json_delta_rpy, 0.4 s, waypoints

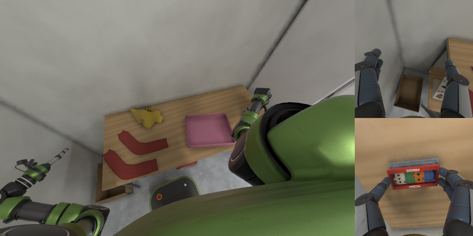R 394 -795 56, 0 0 -100, 10 100 0, 96, tips 0 -57 145, 12 56 146, -12 56 146. L 519 548 172, 86 8 -51, 8 -100 -2, 126, tips 0 75 145, 12 -74 147, -12 -74 147. Base. Camera 98 -27 821, 51 -20 -84, -37 -93 0

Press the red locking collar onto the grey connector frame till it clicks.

{"right": {"position": {"x": -0.1, "y": 1.0, "z": -6.4}, "grip": 0.65, "thumb": {"thumb_x": 0.0, "thumb_y": 25.3, "thumb_z": 0.0}, "index": {"index_x": 0.0, "index_y": -20.8, "index_z": 0.8}, "middle": {"middle_x": 0.0, "middle_y": -20.9, "middle_z": 0.8}}, "left": {"position": {"x": 0.1, "y": 0.0, "z": 0.0}, "rotation": {"roll": -0.1, "pitch": 0.0, "yaw": 0.0}}}
